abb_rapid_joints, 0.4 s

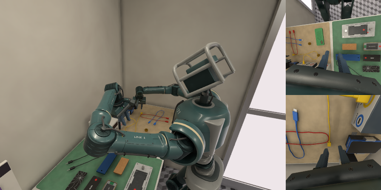R joints 78 38 -82 78 61 -91 97, 585 -286 91, 19 -28 -94, 84 54 0, 32. L joints 119 50 -99 109 -52 89 -123, 373 159 287, -18 -25 -95, 2 97 -26, 28. Torso joints 423. Base. Camera -66 693 775, 48 -76 -43, -84 -54 3
T_ROB_R: MoveAbsJ [78.2,37.7,-81.8,77.8,61.0,-91.1,96.7], vmax, fine, tool0;
T_ROB_R: g_MoveTo 31.7;
T_ROB_L: MoveAbsJ [118.7,50.3,-99.2,109.1,-52.2,89.0,-123.3], vmax, fine, tool0;
T_ROB_L: g_MoveTo 28.3;
Set_torso [423.0];
Set_base [0.0,0.0,0.0];

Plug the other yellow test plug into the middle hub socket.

T_ROB_R: MoveAbsJ [76.6,37.6,-82.7,71.3,61.4,-90.7,105.7], vmax, fine, tool0;
T_ROB_L: MoveAbsJ [118.7,50.4,-99.2,109.2,-52.2,89.0,-123.3], vmax, fine, tool0;
